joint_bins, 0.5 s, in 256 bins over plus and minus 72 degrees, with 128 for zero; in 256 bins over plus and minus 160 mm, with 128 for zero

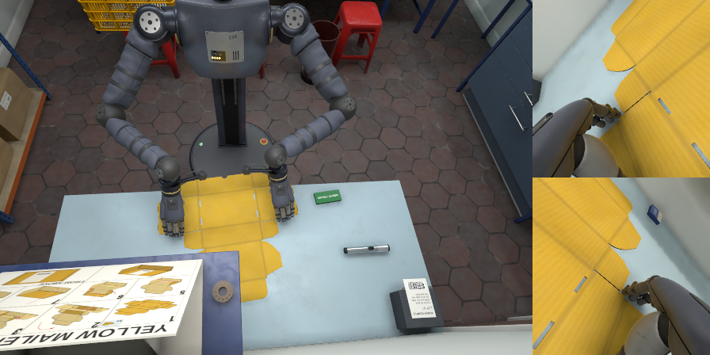R joints 46 35 -56 93 31 -77 41, 592 -196 20, -10 -13 -99, 99 6 -11, 96, tips 15 -12 123, 21 107 124, 4 106 125, -13 107 122, -28 104 102. L joints 56 35 -74 97 32 -82 64, 564 158 20, -12 11 -99, -99 -10 11, 96, tips 15 12 123, 21 -106 124, 4 -108 125, -13 -107 122, -28 -104 102. Torso joints 690. Base. Camera 984 15 1071, -45 9 -89, 9 99 6

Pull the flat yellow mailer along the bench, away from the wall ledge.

117 135 127 155 119 112 149 255 128 128 128 128 128 128 129 128 129 128 128 128 128 128 128 124 139 127 145 127 129 126 255 128 128 128 128 128 128 128 129 128 128 128 128 128 128 128 127 128 128 128
